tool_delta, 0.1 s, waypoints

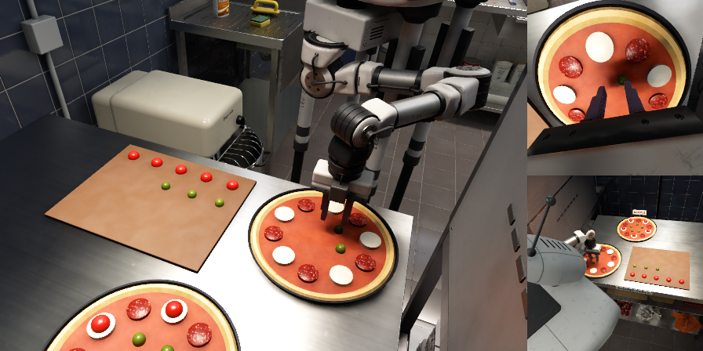R 175 560 565, 0 100 -1, 94 -1 -35, 32. Base. Camera 614, 3 63 78, 100 -4 0

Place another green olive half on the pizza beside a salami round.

R496430487501500499500 B500500500
